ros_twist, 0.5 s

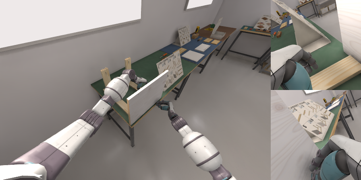R 643 -184 828, 53 73 -43, 81 -59 -1, 0, tips 21 49 152, 33 64 155, 9 63 154. L 794 -47 849, -12 -12 -98, -68 73 0, 74, tips 20 -12 153, 33 -107 155, 9 -106 154. Base. Head 2 46. Camera 126 2 1537, 69 3 -72, 4 -100 0

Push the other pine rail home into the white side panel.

right_twist: {linear: {x: -0.056, y: 0.053, z: 0.000}, angular: {x: 0.00, y: 0.00, z: 0.00}}
right_gripper: {position: 0.000}
right_thumb: {thumb_x: 0.000, thumb_y: 0.000, thumb_z: 0.000}
right_index: {index_x: 0.000, index_y: 0.000, index_z: 0.000}
right_middle: {middle_x: 0.000, middle_y: 0.000, middle_z: 0.000}
left_twist: {linear: {x: -0.124, y: 0.142, z: 0.025}, angular: {x: 0.01, y: -0.01, z: 0.05}}
left_gripper: {position: 0.076}
left_thumb: {thumb_x: 0.000, thumb_y: 0.000, thumb_z: 0.000}
left_index: {index_x: 0.000, index_y: 0.010, index_z: 0.000}
left_middle: {middle_x: 0.001, middle_y: 0.007, middle_z: 0.000}
cmd_vel: {linear: {x: 0.000, y: 0.000}, angular: {z: 0.000}}
head: {pan: 0.00, tilt: 0.00}
